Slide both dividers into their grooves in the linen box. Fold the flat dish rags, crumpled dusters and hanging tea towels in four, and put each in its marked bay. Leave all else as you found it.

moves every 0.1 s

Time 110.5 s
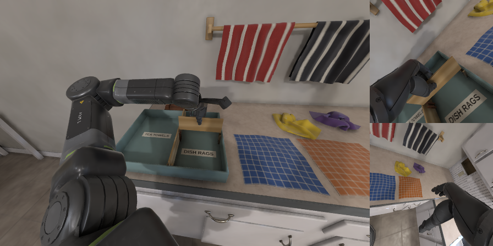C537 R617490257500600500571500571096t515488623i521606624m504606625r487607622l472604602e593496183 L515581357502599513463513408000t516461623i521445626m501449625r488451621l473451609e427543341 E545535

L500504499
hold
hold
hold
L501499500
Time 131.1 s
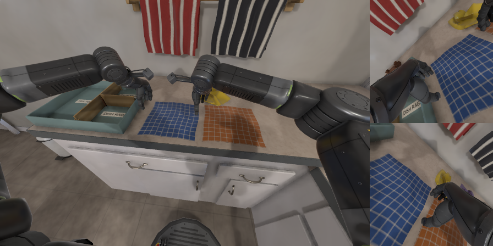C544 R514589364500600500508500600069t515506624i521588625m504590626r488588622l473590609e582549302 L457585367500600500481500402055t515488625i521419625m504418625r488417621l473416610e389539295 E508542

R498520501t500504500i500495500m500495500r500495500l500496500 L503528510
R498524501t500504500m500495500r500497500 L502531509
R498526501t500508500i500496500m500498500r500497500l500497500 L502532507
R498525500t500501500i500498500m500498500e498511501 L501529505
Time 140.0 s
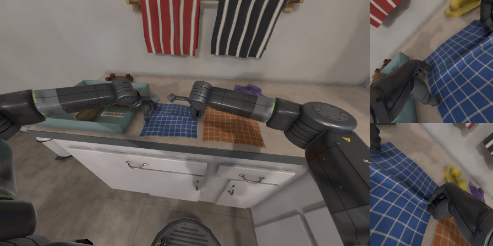C544 R512606366500600501508499600003t516543621i521559624m504564624r488561622l472563609e581558303 L458606371500600503481503402080t515501624i521406625m504405625r488405622l472404606e390547298 E508542

R500502499t499496502i500501501 L501504498
Rt499495502r500499500l501498500
Rt500498501 L500503499
R501503499t500501500i500500501m500500501r500499500 L500503499
Rt500502499i500499500m500499500r500499500l500499500
Rt501508497i500496499m500498500
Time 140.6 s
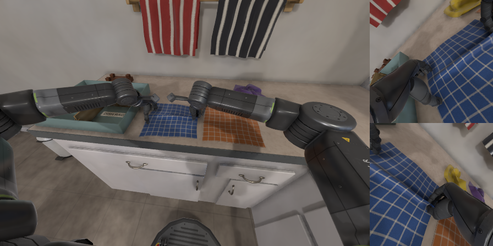C544 R512606366500600501508499600005t516541622i521559625m504562624r488559622l473560609e580558303 L458606371500600503481503402081t514501624i521406625m504405625r488405622l472404606e390548298 E508542

Rt502515494i500492497m500496499r500499500l500499500 Lt502499500
R501502498t502521491i500489496m500494498
Rt503526486i499485494m500492497
Rt504530482i499482492m500491496r500499500l500499500
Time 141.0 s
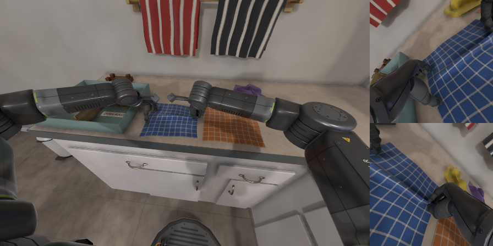C544 R512606366500600501508499600000t516545621i521558624m504560624r488558622l473560609e581558303 L458606371500600503481503402081t514501624i521406625m504405625r488405622l472404606e390548298 E508542

R500503499t504531481i499480491m500491496 Lt501497500r500503500l500503501
Rm501491496r500498500l500499500 Lt501493501i500503500m500502500r500506500l500506502
Rt505532480i499479491m501490496l500499500 Lt500495500m500503500r500502500l500502501
Lt501490501i500504500r500504500l500503501
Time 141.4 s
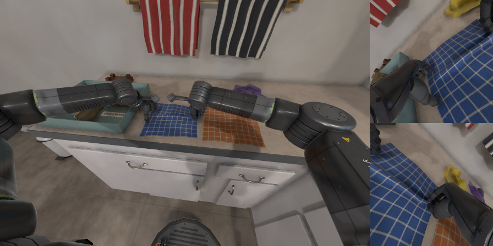C544 R512606366500600501508499600000t517546621i523559625m504560624r488556622l473558609e580558303 L458606371500600503480503402078t514500624i521408625m504407625r488409622l473408608e390548299 E508542

Rl500499500 Lt502476500i499510501m500506500r500503500l500502501
R501503499m500489496r500499500 Lt503464497i499517500m500509500r500504500l500504501
Ri498478490l500499500 Lt503464495i499517500m500510500r500504500l500504501
Rt504532480 Lt500511500i500496499m500501500r500501500l500501500
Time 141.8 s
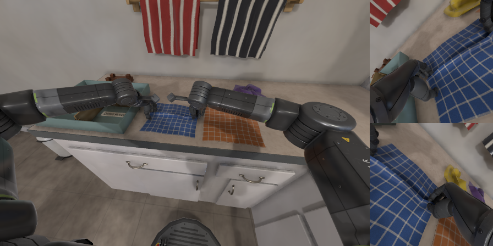C544 R512606366500600501508499600000t516547621i521559625m504559624r488555622l473557609e580558303 L458606371500600503481503402035t516469622i520423626m504416625r488413622l473412609e390548299 E508542

Ri499477490m501490496r500499500l500499500 L500501499t499527502i501490500
R502502499 Lt499526502i501487499m499495500r500499500
Lt499517500i500495500m500498500l500499500
Rl500499500 Lt499510500i500499500
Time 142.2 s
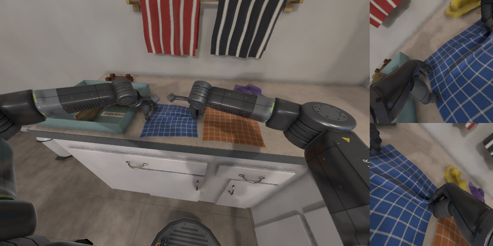C544 R512606366500600501507499600000t515548621i518560625m504559624r488554622l472557609e580558303 L458606371501600503481503402064t515491624i521412625m504413625r488413622l473411609e390548298 E508542

R502503499i502476489 L500503498t499508500i500501500
L500503498
Lt500498500i500503500m500503500r500502500l500503500
Lt500494500m500501500r500505500l500506500
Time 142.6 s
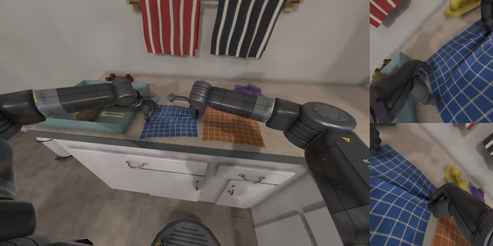C544 R512606366500600501507499600000t516548621i518560625m504559624r488554622l472556609e581558303 L458606371501600503481503402069t515497624i521413625m504413625r488413622l473411609e390548298 E508542

Lt501481500i500509500m500505500
Lt500495500i500501500m500501500r500501500l500499500
Lt501487500i500506500m500504500r500504500l500503500
Lt500503500i500497500m500499500r500498500l500497500
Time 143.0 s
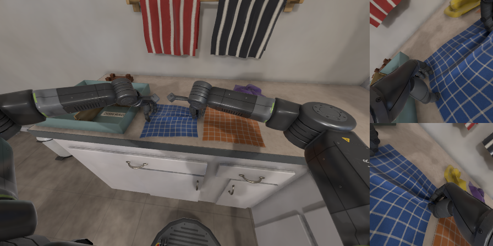C544 R512606366500600501508499600000t516548621i518560625m504559624r488554622l472556609e580558303 L458606371500600503481503402055t515488624i521419625m504417625r488418622l473416609e390548298 E508542

Lt500501500i500501500m499500500r500501500l500501500
Lt500501500i500499500m500501500r500499500
Lt500498500i500503500m500504500r500503500l500503500
Lt500495500m500501500r500505500l500505500
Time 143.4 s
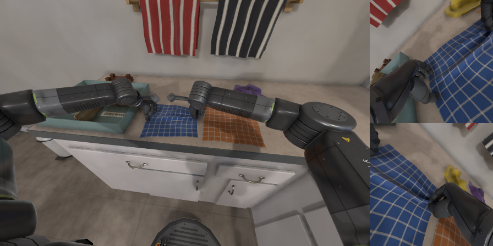C544 R512606366500600501508499600000t516548621i518560625m504559624r488554622l472556609e580558303 L458606371501600503481503402054t515488624i521419625m504419625r488419622l473417609e390548298 E508542

R501502499 Lt501485499i500507500m500503500r500505500l500505500
Lt500496500i500502500m500501500r500503500l499503500
R501503499 Lt501489499i500506500m500505500r500504500l499504500
Lt500503500i500499500m500502500r500500499l499500500
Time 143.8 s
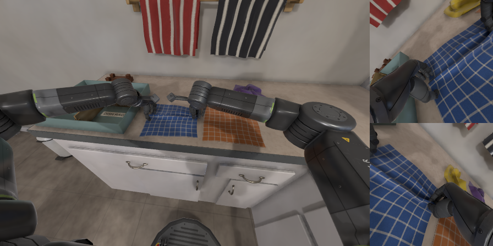C544 R512606366500600501508499600000t516548621i518560625m504559624r488554622l472556609e580558303 L458606371500600503481503402042t515480624i521425625m504422625r488424622l472422609e390548298 E508542

Lt500497500i500503500m500501500r500503500l500503500
Lt501489499i500507499m500503500r500504500l500504500
Lt502481496i500511498m500505499
Lt502481496i500510498m500506499r500504500l500504500
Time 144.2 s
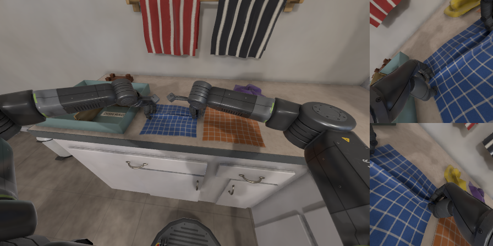C544 R512606366500600501508499600000t516548621i518560625m504559624r488554622l472556609e580558303 L458606371500600503481503402023t516467622i521433624m504426625r488428622l472426609e390548298 E508542

Li500507499m500505499r500505500l500504500
L501502499t500499500i500503500r500505500l500505500
R502502498 Lt498515504i500495502m500501501r500501500l500501500
L501502498i500493502m500502502
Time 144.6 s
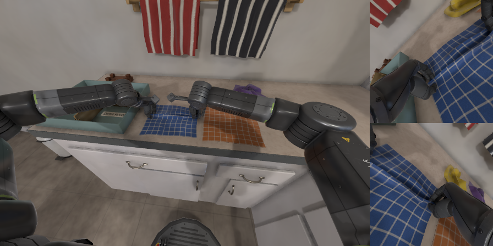C544 R512606366500600501508499600000t516548621i518560625m504559624r488554622l472556609e580558303 L458606371501600504481504402020t516467622i521436624m504429624r488432622l472430609e390548298 E508542

L501503498t499509503i500496501m500501501r500501500l500501500
R501503499 Li500499501m500504501r500501500
L500504498t501495499i500505499m500501499r500505500l500505500
Lt501486497i500510498m500503499
